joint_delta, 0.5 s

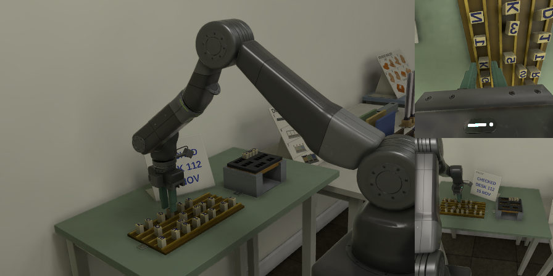R joints -10 63 64 0 53 102, 682 44 46, 0 0 -100, -100 4 0, 27. Torso joints 504. Base. Camera -202 784 609, 66 -69 -30, -73 -68 -6

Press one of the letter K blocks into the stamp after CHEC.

R500507500500492502473
